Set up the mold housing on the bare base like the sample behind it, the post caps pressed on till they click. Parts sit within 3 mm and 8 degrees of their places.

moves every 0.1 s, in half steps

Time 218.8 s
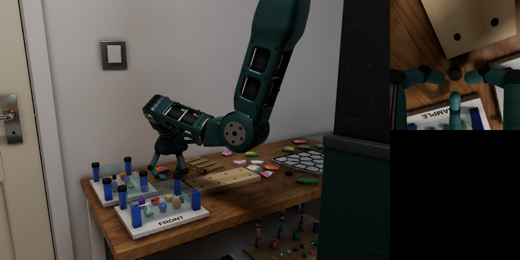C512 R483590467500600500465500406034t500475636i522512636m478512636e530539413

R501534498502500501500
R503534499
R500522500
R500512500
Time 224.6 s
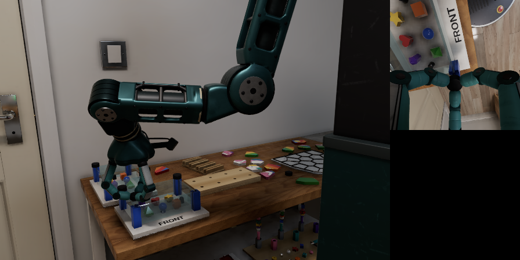C512 R468576404501600501475501403018t500482635i515509635m485509636e529515397

hold
hold
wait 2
R499504502
R499510502
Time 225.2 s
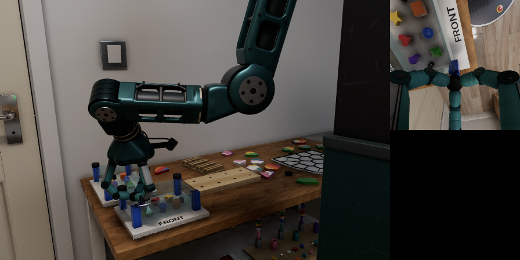C512 R468576404500600500475500403018t500482635i515509635m485509636e529515397

R500512500
R500512500498500499500
R498512499t500506497i489492491m511493492
R498512499
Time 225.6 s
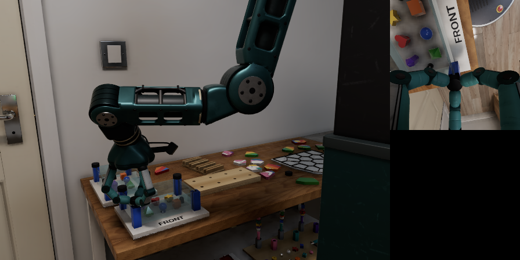C512 R468579405501600499475499403018t500482635i515509635m485509636e528515397

R500512500
R502508501
hold
hold
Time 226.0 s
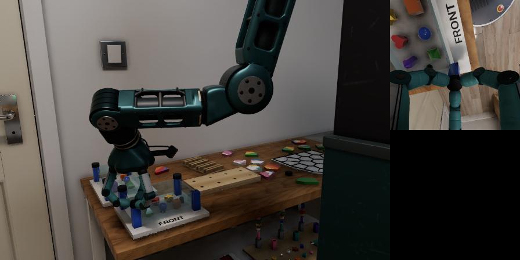C512 R468581405501600499475499403018t500482635i515509635m485509636e528515397

R500500500
Ri488492490m512492491
R500508500t500511493i482488484m517489485
R500520500t500513493i481488483m519488484
R500526500i481488483m519488484
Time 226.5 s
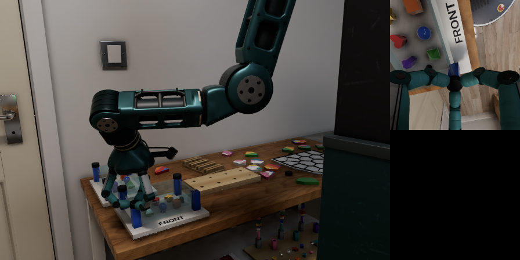C512 R467581404500600499475499403019t500482634i515509634m485509635e528515397

R502532501t500513492i481489485
R502532501501500498500
Rm519489486
R502520501
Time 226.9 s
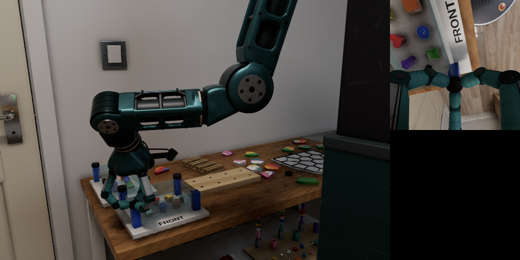C512 R467582404499600500475500403019t500482633i516509633m485509633e527515397

R504506501
R504500501
R501502503
hold
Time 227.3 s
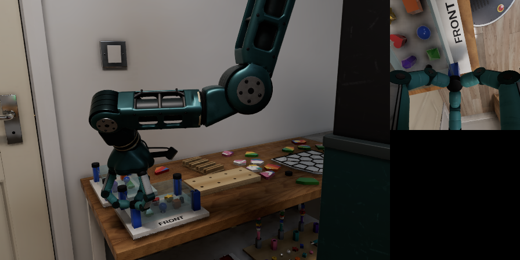C512 R467581404501600499475500403018t500482634i515509634m485509635e528515397

hold
hold
R499502502t500512492i482490486m517490486
R499500502t500505497i491495495m509495495
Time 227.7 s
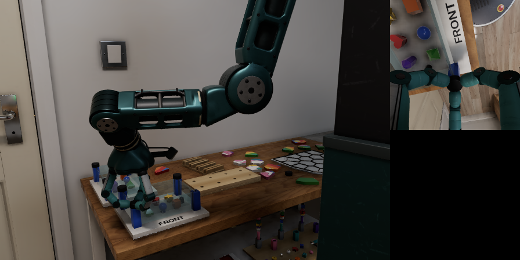C512 R468581404500600499475499403018t500482634i515509635m485509635e528515397

Rt500499500i499500500m501500500
R502500501i501500500m499500500
R502500501t500498500i502501500m498501500
R500498500t500498500
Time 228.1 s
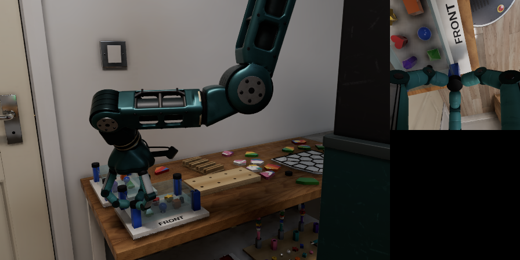C512 R468581405501600500475500403023t500480635i517510635m483510635e528515397

R500492500t500496500i503502500m497502500
R500486500t500496501i504502501m495503501
R500478500i504502501
R502470501t500498501
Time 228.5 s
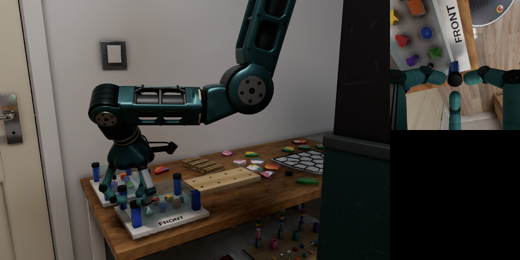C512 R468578405501600500475500403032t500476636i521512636m479512636e528515397

R513464511t500499501
R530464523499502502500
R553480542501514504500
R575498558502526507500
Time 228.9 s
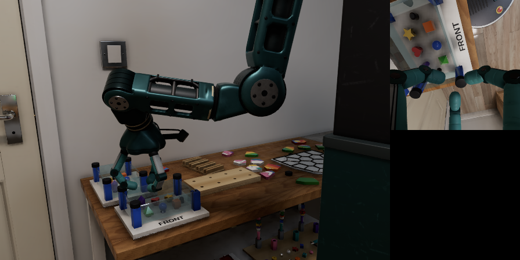C512 R475572411498600500469499405033t500475636i521512636m479512636e535516398

R595510573500536506500
R603512580501544503500
R605514581501550498500
R605514583499552496500
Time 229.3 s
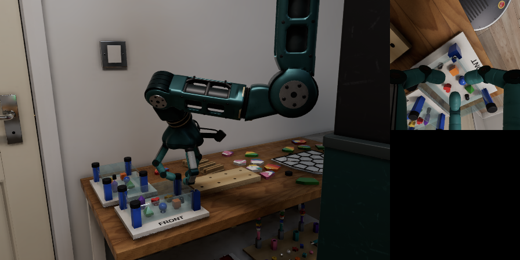C512 R494574425496600500445498417033t500475636i521512636m479512636e551518399

R605514583498554493500
R605514583498554493500
R605516583500552494500
R607516584501550496500
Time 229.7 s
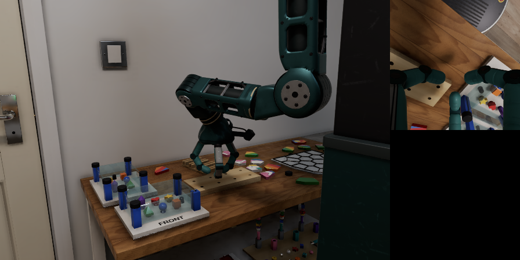C512 R515577442499600499418499443033t500475636i521512636m479512636e555517395

R607514584503548497500
R606514585503548497500
R605514587503548499500
R605514587503548499500
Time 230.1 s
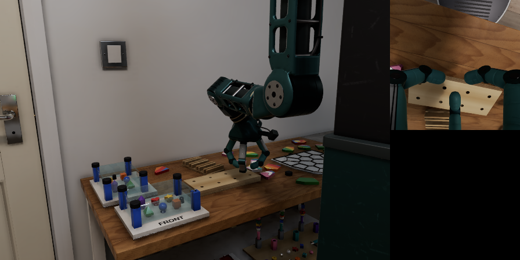C512 R540580461499600499402499478033t500475636i521512636m479512636e551517396

R606514585501548496500
R608514586501548496500
R607514588501548498500
R605514587501548498500
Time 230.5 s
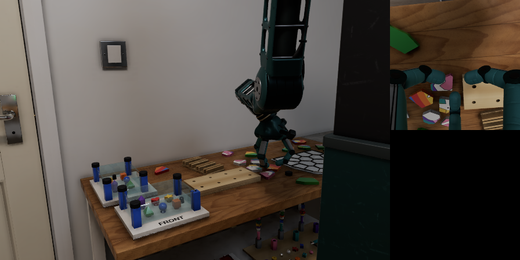C512 R561583478499600499401499512033t500475636i521512636m479512636e548517412

R597514580501544498500
R586516570501538496500
R561526551501524496500
R536534530501510498500
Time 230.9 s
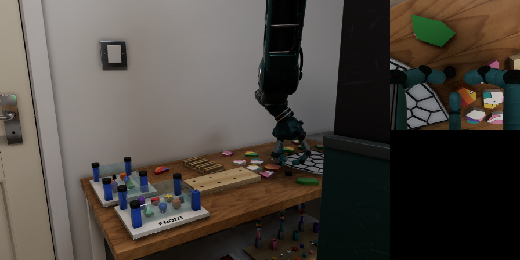C512 R577588490500600499406500534033t500475636i521512636m479512636e553511433

R515526512
hold
hold
hold
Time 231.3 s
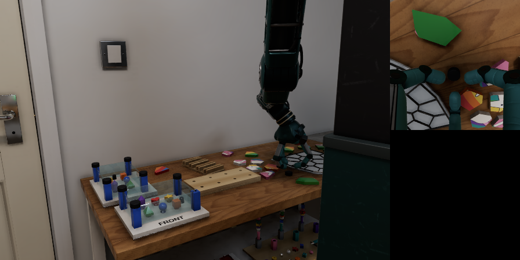C512 R578590491500600500406500535033t500475636i521512636m479512636e554509436

R502518501
R502534501
R502534501
R501522503502500501500
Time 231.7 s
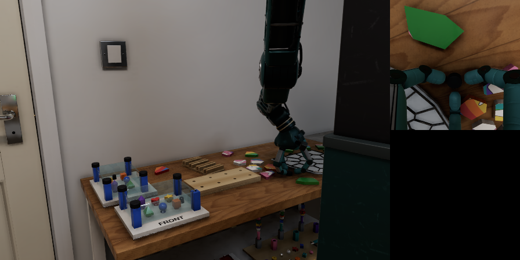C512 R578595491500600500406500534033t500475636i521512636m479512636e554508439

R500510500
hold
hold
R500500500t500506500i496498500m504498500
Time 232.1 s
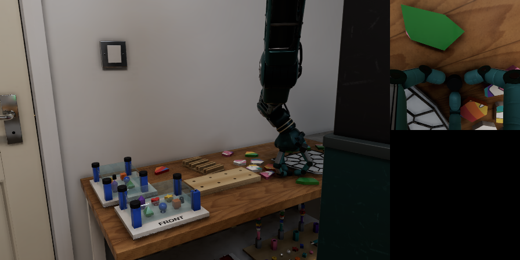C512 R578597491500600500406500535033t500475636i521512636m479512636e554508440

hold
Ri496498500m504498500
Rt500503500i496498500m504498500
Rt500503500i496498500m504498500
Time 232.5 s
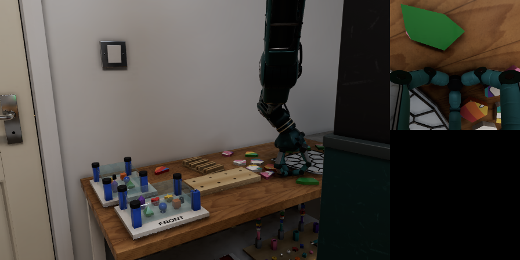C512 R578597491500600500406500535022t500481636i517510636m483510636e554508440

Rt500503500i496498500m504498500
Rt500501498i496498497m504498497
Rt500505495i492495493m508495493
Rt500508493i488493490m512493490
Rt500508495i489494492m511494492
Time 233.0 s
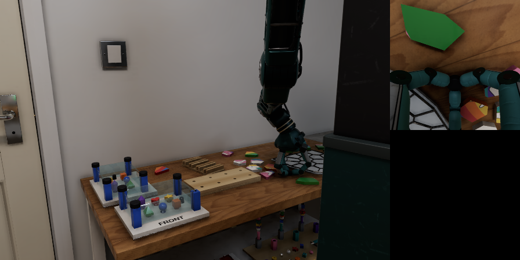C512 R578597491500600500406500535019t500482635i515509635m485509635e554508440

R500498500
R500494500m510494494
R500490500
R500488500
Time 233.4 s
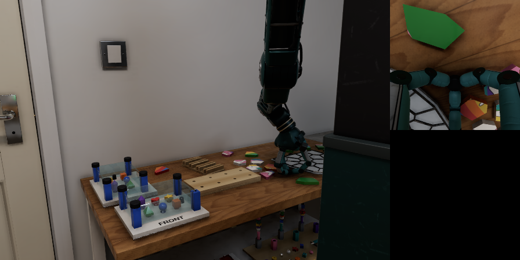C512 R578596491500600501406500535018t500482635i515509635m485509635e554508439

R495480496
R486468487500496500500
R469462472501486498500
R448468454501474498500
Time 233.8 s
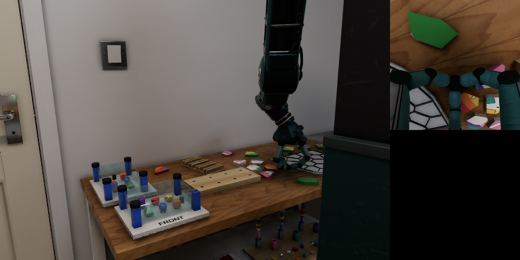C512 R577591490500600501405500533018t500482635i515509635m485509635e552511431

R427474436500462500500
R414478426497454501500
R407478419498450499500
R407480419500448500500
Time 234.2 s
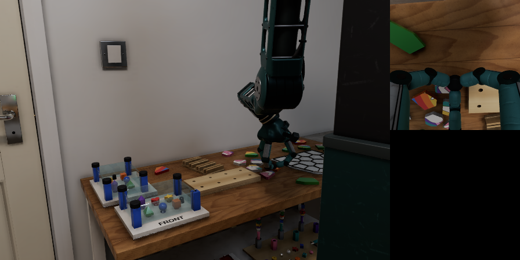C512 R559585475501600500400501501018t500482635i515509635m485509635e548517410

R407480419499448502500
R407480419499448502500
R405480419499448502500
R405480419499450502500
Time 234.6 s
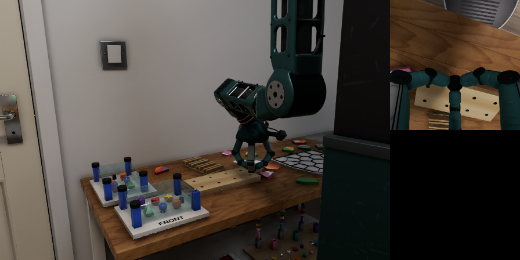C512 R543581460501600501405501469018t500482635i515509635m485509635e552517393

R405480420499450502500
R407480421497450501500
R405480420497448501500
R405480419497448501500
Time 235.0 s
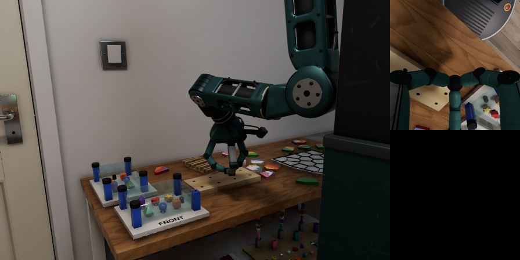C512 R524576444501600501421502438018t500482635i515509635m485509635e561516391

R409484422497450501500
R415488428497456503500
R431500442497466501500
R454518461497480501500
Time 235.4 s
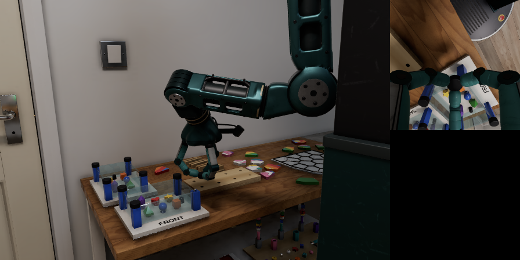C512 R505573427501600501448501415018t500482635i515509635m485509635e560517397

R473524480i489493492
hold
R496504499
Ri489492492
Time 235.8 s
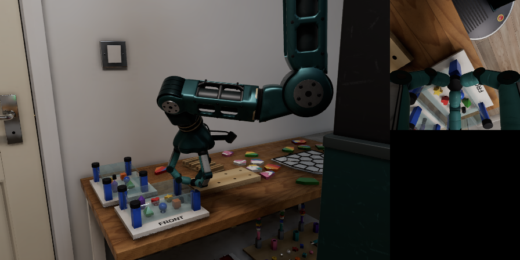C512 R501576424501600500451501413018t500482635i515509635m485509635e557517398

Ri489492492
R500502500i489492492
R500508500i490492492m510493494
R500512500i490492492m510493494
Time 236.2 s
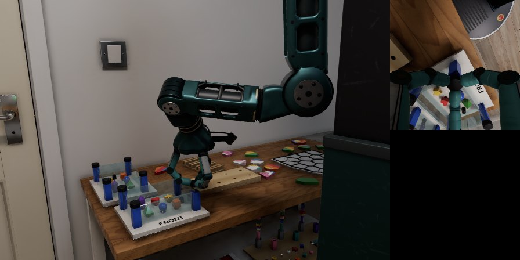C512 R501577424500600500451500413018t500482635i515509635m485509635e558517398

R500512500499500502500i490492492m510493494
R498512499i490492492m509493493
R500512500i490492492m510493493
R500512500i490492492m509493493
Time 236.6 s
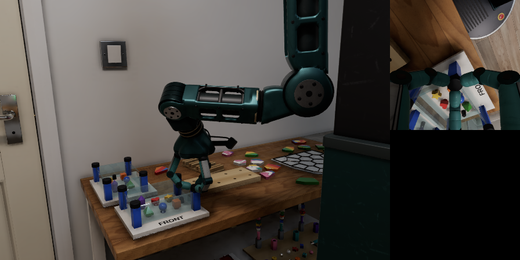C512 R501580424500600500451499413018t500482635i515509635m485509635e558517398

Ri490492492m509493494
Ri490492492m509493494
Ri490492492m509493493
Ri490492492m509493493
R500502500t500508495i489491491m511493493
R500512500t500513491i483488485m517489487
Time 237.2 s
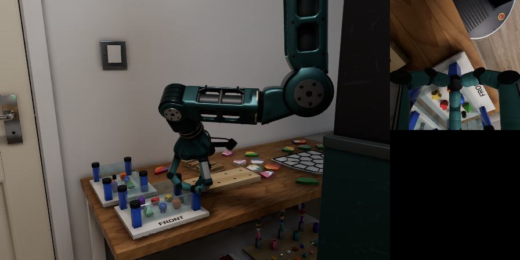C512 R501581424500600500451499413018t500482635i515509635m485509635e558517398

R500522500i482487484m517489486
R500530500i482487485m518489486
R501534498t500514491m519489485
R500532500i481489487
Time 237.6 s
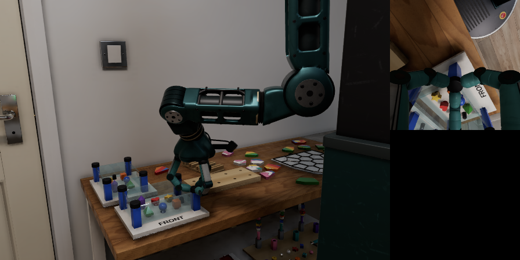C512 R501582424499600500451500413019t500482633i516509633m485509633e557517398

hold
R500516500
R503498497t500512495m518490489
R503496499
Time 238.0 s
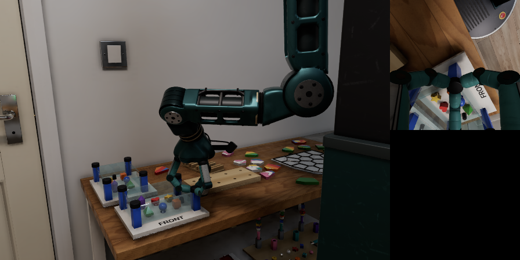C512 R501582424499600500451499413017t500483633i515508633m485509633e558517398

hold
Rt500513492i482489486m518489486
R501500498
hold
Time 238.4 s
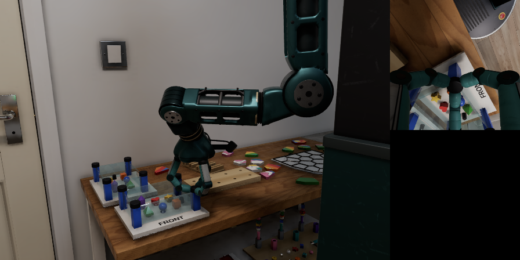C512 R501582424499600500451499413017t500483634i515508634m485509634e558517398

hold
hold
R500498500t500507496i490494493m510494493
R500496500t500501500i499500500m501500500
Rt500499500i501500500m499500500
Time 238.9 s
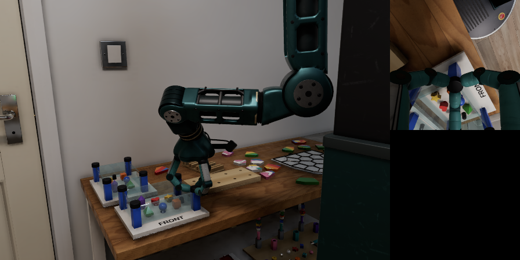C512 R501581424500600500451499413020t500482635i516509635m484509635e557517398

R500498500t500499499
R500498500t500498499i501500499m499501499
R500496500t500498499i501501499m498501499
R500492500t500490502i508505500m492505501
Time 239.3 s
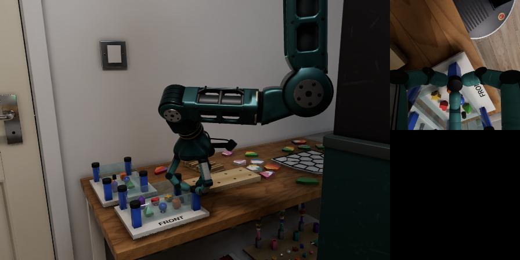C512 R501581424500600500451499413024t500479634i517510635m482510634e558517398

R500486500t500490502i509505501m491505502
R500478500
R503470499
R511460493
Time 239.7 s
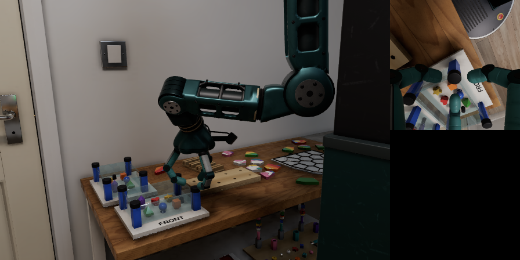C512 R502576424499600500451500413043t500470636i526515636m474515636e558517398

R522454486500498500500
R527452482502494505500i501500501
R529452483503492510500
R529452483504490512500
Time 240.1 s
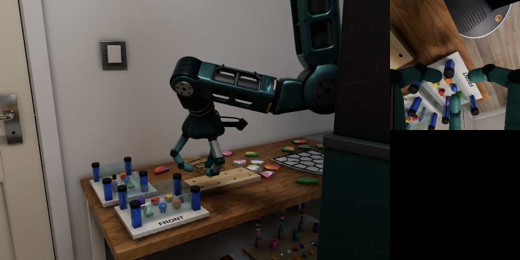C512 R506567421496600501454499411044t500470636i526515636m474515636e566516398

R527456484504488512500
R517472489503492510500
hold
R500500500500500500500
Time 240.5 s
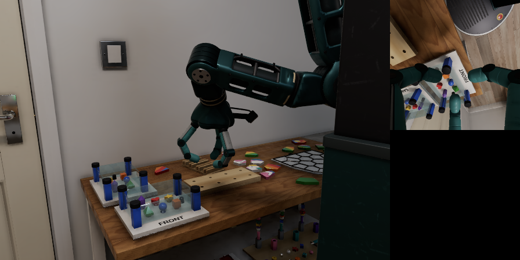C512 R510561419489599503459498409044t500470636i526515637m474515636e574514399

R498502499
hold
hold
hold
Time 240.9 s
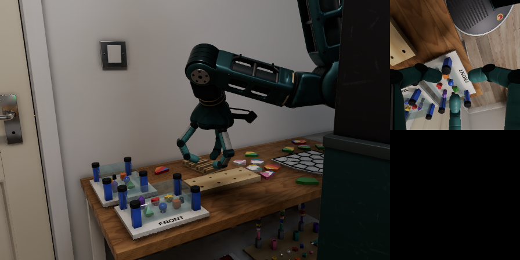C512 R510561419490599503459499409044t500470636i526515637m474515636e573514399

hold
hold
hold
hold
